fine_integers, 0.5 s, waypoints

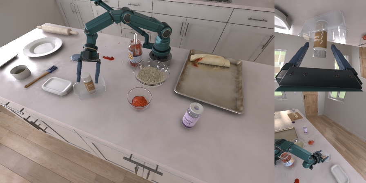R 395 -269 93, 78 21 -59, -27 96 0, 80. Camera 728 135 558, -59 -25 -77, -37 93 -2
39452,-26884,9340,-2988,21890,1475,7964

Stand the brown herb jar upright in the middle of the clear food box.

36995,-27597,11939,-2995,21905,1466,7975
